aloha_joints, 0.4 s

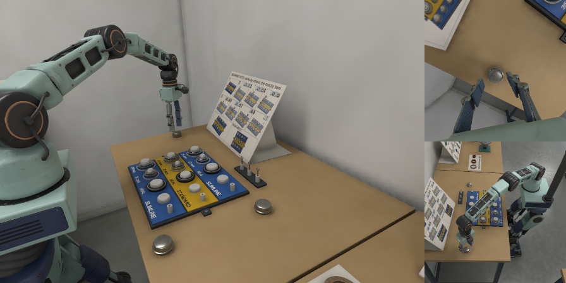R joints -48 66 -6 45 6 69 88, 509 482 44, 0 -1 -100, -71 -70 1, 62. Torso joints 392. Base. Camera 188 -591 435, 39 83 -40, 89 -45 -6
[-0.832, 1.151, -0.109, 0.791, 0.098, 1.210, 1.543, 0.45, 0.392, 0.000, 0.000, 0.000]

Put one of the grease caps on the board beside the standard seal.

[-0.830, 1.148, -0.107, 0.806, 0.100, 1.191, 1.539, 0.45, 0.392, 0.000, 0.000, 0.000]
